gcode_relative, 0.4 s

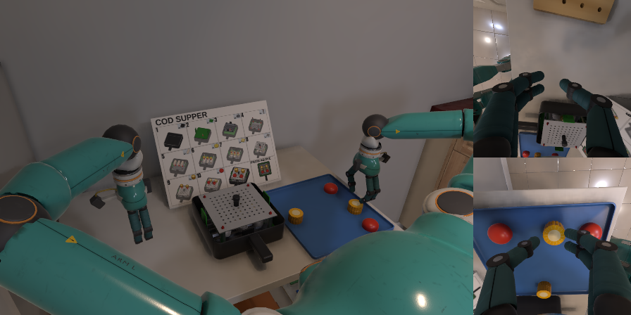R 384 -423 71, 1 0 -100, -99 16 -1, 38, tips 0 -28 145, 12 27 147, -12 27 146. L 499 239 165, 0 -1 -100, 100 -8 0, 24, tips 0 20 145, 12 -20 147, -12 -20 146. Base. Camera -102 369 712, 71 -47 -52, -55 -83 0

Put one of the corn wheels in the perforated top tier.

T1 G91 G1 X0.0 Y0.0 Z0.0 A0.0 B0.0 C0.0 S38.9
T2 G91 G1 X0.0 Y0.0 Z0.0 A0.0 B0.0 C0.0 S23.6
M100 (base) -7.0 6.7 -0.1
